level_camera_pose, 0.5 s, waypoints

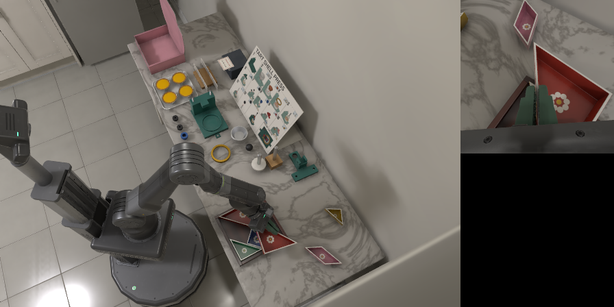R 145 1445 395, 60 72 -35, -43 -8 -90, 4. Base. Camera 1549, -2 89 46, 100 2 0
R536861349560572465457492410004 B500500500

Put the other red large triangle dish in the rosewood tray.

R536864368537561430415491448000
